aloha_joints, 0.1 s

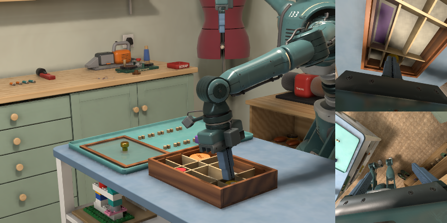R joints 138 53 -109 115 -56 97 -120, 356 -217 322, 0 0 -100, 0 -100 0, 110. L joints 89 73 -110 45 -80 83 -72, 367 681 53, -16 0 -99, -68 -73 11, 1. Torso joints 402. Base. Camera 412 1850 495, 8 -97 -24, -100 -7 -3
[1.558, 1.278, -1.919, 0.794, -1.398, 1.456, -1.259, 0.01, 2.408, 0.920, -1.904, 2.009, -0.982, 1.687, -2.103, 1.00, 0.402, 0.000, 0.000, 0.000]

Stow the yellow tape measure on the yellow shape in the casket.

[1.537, 1.198, -1.929, 0.684, -1.397, 1.513, -1.350, 0.00, 2.408, 0.920, -1.904, 2.008, -0.982, 1.687, -2.103, 1.00, 0.402, 0.000, 0.000, 0.000]
